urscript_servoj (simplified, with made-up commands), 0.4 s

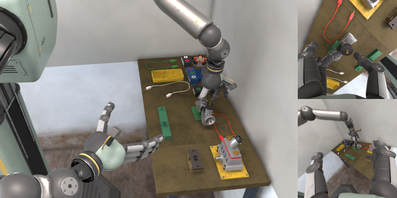R joints -39 40 48 131 -57 34 158, 385 -281 1081, 54 83 -14, 76 -55 -35, 126, tips 0 -75 145, 23 74 147, 0 74 147, -23 74 147. L joints 95 -5 -145 48 -46 38 -165, 673 82 849, -1 0 -100, -78 -63 1, 31, tips 0 25 144, 23 -79 145, 0 -23 147, -23 -78 145. Torso joints 761. Camera 419 -776 1575, 1 77 -64, 100 -2 -1
right: servoj([-0.6818, 0.6984, 0.8404, 2.2837, -1.0020, 0.5912, 2.7515])
right: rq_move(0)
right: set_thumb([0.000, -0.075, 0.145])
right: set_index([0.023, 0.074, 0.147])
right: set_middle([0.000, 0.074, 0.147])
right: set_ring([-0.023, 0.074, 0.147])
left: servoj([1.6597, -0.0790, -2.5239, 0.8450, -0.8045, 0.6641, -2.8826])
left: rq_move(192)
left: set_thumb([0.000, 0.025, 0.144])
left: set_index([0.023, -0.079, 0.145])
left: set_middle([0.000, -0.023, 0.147])
left: set_ring([-0.023, -0.078, 0.145])
set_torso([0.761])

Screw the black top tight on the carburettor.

right: servoj([-0.6815, 0.6986, 0.8420, 2.2848, -1.0023, 0.5913, 2.7534])
left: servoj([1.8714, 0.1174, -2.3541, 1.2830, -0.9157, 0.4950, -2.8211])
left: rq_move(127)
left: set_thumb([0.000, 0.043, 0.144])
left: set_index([0.023, -0.099, 0.132])
left: set_middle([0.000, -0.040, 0.146])
left: set_ring([-0.023, -0.097, 0.133])
